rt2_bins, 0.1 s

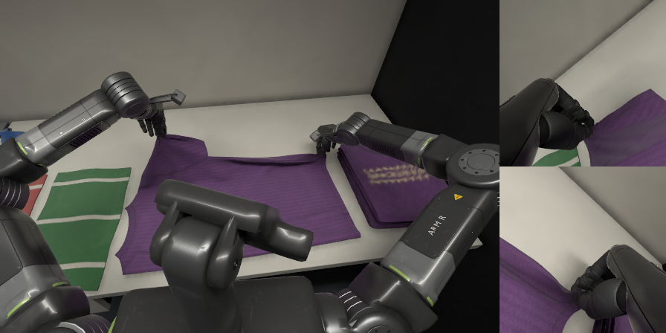R 628 -336 864, 5 0 -100, 99 10 5, 0, tips 15 40 124, 22 51 126, 2 48 125, -12 47 122, -28 49 109. L 586 169 1019, 1 0 -100, -100 -5 -1, 0, tips 14 -41 125, 22 -52 126, 3 -51 125, -13 -47 122, -27 -49 109. Base. Camera -14 -38 1525, 66 -5 -75, -8 -100 0

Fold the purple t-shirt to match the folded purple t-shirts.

0 129 128 127 128 128 128 255 128 128 128 128 128 128 128 128 128 128 128 128 128 128 128 129 128 127 128 128 128 255 128 128 128 128 128 128 128 128 128 128 128 128 128 128 128 125 128 128
